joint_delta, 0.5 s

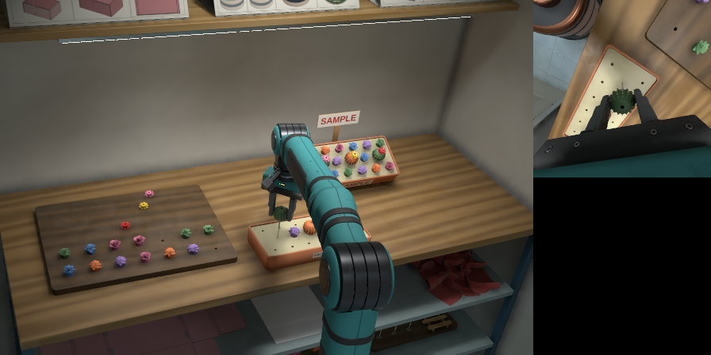R joints 3 0 98 0 81 32, 659 -27 132, 0 0 -100, 57 82 0, 41. Base. Camera -756 440 1190, 81 -24 -54, -22 -97 10

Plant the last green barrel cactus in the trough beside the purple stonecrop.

R498500509500491502497 B500500500
